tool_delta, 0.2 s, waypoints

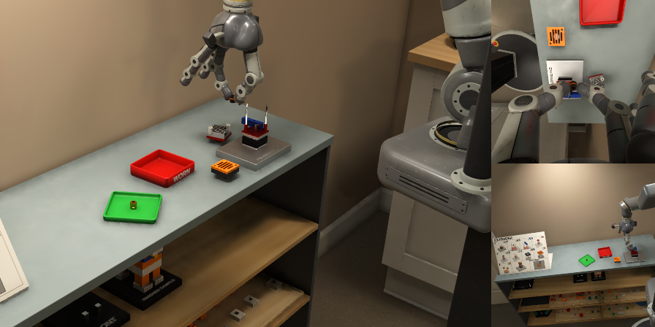R 9 597 1511, 0 100 0, -78 0 63, 9, tips 0 -17 176, 30 111 168, 0 15 178, -30 111 167. Camera 757, 3 45 89, 100 -6 0

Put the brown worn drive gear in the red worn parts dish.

R610540539499501499491t500504498i500500500m500493498r500498501
